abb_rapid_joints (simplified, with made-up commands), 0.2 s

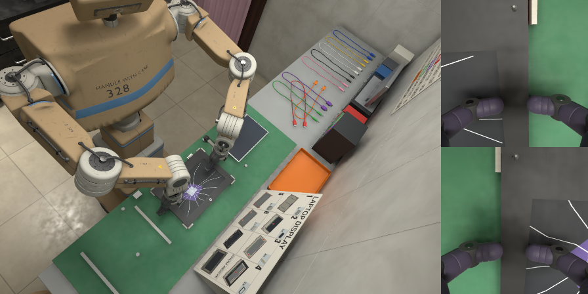R joints 89 5 -113 72 -67 6 68, 428 -125 17, 0 0 -100, -1 100 0, 21, tips 0 -19 130, 0 18 130. L joints 88 5 -112 71 -69 5 68, 428 123 16, 0 0 -100, -1 100 0, 21, tips 0 20 130, 0 -18 130. Torso joints 552. Base. Camera 608 -355 1012, -19 48 -85, 73 65 21
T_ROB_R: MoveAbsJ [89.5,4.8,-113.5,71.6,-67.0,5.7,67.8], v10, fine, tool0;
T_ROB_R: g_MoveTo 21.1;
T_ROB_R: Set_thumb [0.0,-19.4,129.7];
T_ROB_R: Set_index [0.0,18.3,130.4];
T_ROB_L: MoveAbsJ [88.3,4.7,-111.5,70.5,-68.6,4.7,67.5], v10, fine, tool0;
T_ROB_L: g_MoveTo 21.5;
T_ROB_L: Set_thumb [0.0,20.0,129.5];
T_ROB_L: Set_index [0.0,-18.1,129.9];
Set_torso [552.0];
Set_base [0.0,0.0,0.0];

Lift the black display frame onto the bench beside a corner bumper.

T_ROB_R: MoveAbsJ [90.1,5.2,-113.0,72.6,-67.7,5.8,68.2], v30, fine, tool0;
T_ROB_R: g_MoveTo 6.3;
T_ROB_R: Set_thumb [0.0,-17.7,128.7];
T_ROB_R: Set_index [0.0,12.1,127.7];
T_ROB_L: MoveAbsJ [89.0,5.0,-111.1,71.1,-69.3,4.9,67.7], v30, fine, tool0;
T_ROB_L: g_MoveTo 6.1;
T_ROB_L: Set_thumb [0.0,18.3,129.0];
T_ROB_L: Set_index [0.0,-12.5,128.2];
Set_base [0.1,-0.1,0.0];
